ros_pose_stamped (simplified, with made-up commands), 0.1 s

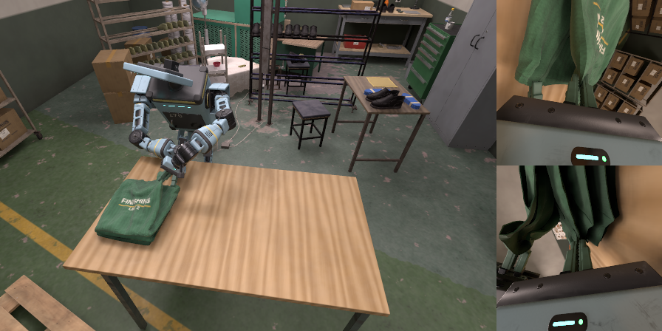R 660 121 64, 95 8 -29, -29 -1 -96, 3. L 722 102 159, 22 -67 -71, 19 -68 71, 6. Base. Camera 1582 641 1045, -75 -10 -65, -14 99 1
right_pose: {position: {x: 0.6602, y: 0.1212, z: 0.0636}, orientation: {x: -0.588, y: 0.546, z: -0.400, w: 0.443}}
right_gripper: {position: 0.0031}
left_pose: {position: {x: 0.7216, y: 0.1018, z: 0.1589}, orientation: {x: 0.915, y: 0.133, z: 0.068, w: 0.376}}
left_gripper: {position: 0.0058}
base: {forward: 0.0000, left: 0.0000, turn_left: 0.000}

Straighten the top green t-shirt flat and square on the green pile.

right_pose: {position: {x: 0.6604, y: 0.1198, z: 0.0667}, orientation: {x: -0.585, y: 0.542, z: -0.405, w: 0.448}}
right_gripper: {position: 0.0035}
left_pose: {position: {x: 0.7242, y: 0.1014, z: 0.1712}, orientation: {x: 0.884, y: 0.171, z: 0.064, w: 0.431}}
left_gripper: {position: 0.0048}
base: {forward: 0.0001, left: 0.0000, turn_left: 0.000}
